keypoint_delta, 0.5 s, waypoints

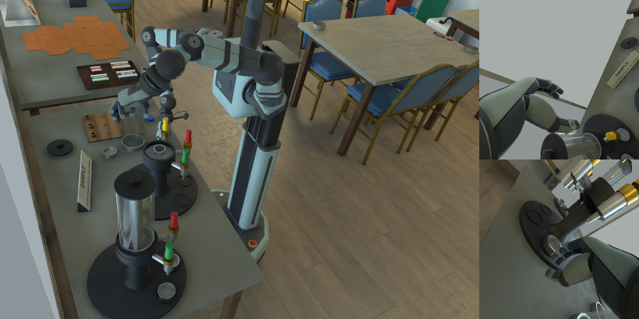R -149 1145 1296, 2 98 -21, -5 -21 -98, 18, tips 13 24 104, 20 55 105, 5 55 105, -8 34 55. L -189 653 845, 1 100 1, 99 -1 12, 55, tips 13 -5 104, 20 -73 105, 6 -73 106, -8 -34 55. Base. Camera 1939, 10 66 74, 99 -16 0

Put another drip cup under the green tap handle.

R477492630495501512485505513t500500500i499499500m500500500r500500500 L500499502504501500495501499t500500500i500500500m500500500r500500500 B500500500
